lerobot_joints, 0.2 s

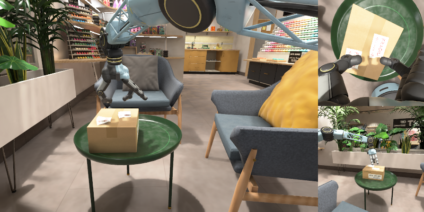R joints -14 73 -51 44 -136 -68 -82, 1017 -75 586, 13 -13 -98, -45 -89 6, 46, tips 0 -36 158, 30 124 157, 0 34 160, -30 124 157. Torso joints 163. Camera 321 437 815, 63 -73 -28, -75 -66 2
{"j1.pos": -13.9, "j2.pos": 72.7, "j3.pos": -50.8, "j4.pos": 44.1, "j5.pos": -135.9, "j6.pos": -68.4, "j7.pos": -81.5, "grip.pos": 30, "thumb_x.pos": 0.0, "thumb_y.pos": -35.7, "thumb_z.pos": 158.2, "index_x.pos": 30.3, "index_y.pos": 124.5, "index_z.pos": 157.1, "middle_x.pos": 0.0, "middle_y.pos": 33.9, "middle_z.pos": 159.9, "ring_x.pos": -30.3, "ring_y.pos": 124.4, "ring_z.pos": 157.3, "t1.pos": 162.8}

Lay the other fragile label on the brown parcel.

{"j1.pos": -13.8, "j2.pos": 73.4, "j3.pos": -52.1, "j4.pos": 42.5, "j5.pos": -134.8, "j6.pos": -69.7, "j7.pos": -72.5, "grip.pos": 30, "thumb_x.pos": 0.0, "thumb_y.pos": -35.6, "thumb_z.pos": 158.2, "index_x.pos": 30.3, "index_y.pos": 124.8, "index_z.pos": 156.7, "middle_x.pos": 0.0, "middle_y.pos": 33.8, "middle_z.pos": 159.9, "ring_x.pos": -30.3, "ring_y.pos": 124.2, "ring_z.pos": 157.9, "t1.pos": 162.8}
